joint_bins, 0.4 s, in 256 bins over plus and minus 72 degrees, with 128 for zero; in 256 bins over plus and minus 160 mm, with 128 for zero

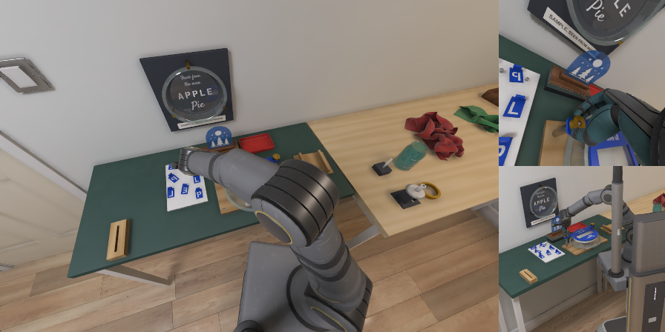R joints -64 26 -8 100 -44 48 96, 392 344 899, 1 0 -100, 98 -19 1, 18, tips 8 25 104, 20 53 104, 6 58 105. Torso joints 497. Base. Camera 13 171 1460, 59 8 -80, 13 -99 0

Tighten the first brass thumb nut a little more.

128 127 128 129 127 125 126 10 129 128 127 128 128 128 128 128 128 128 128 128 128
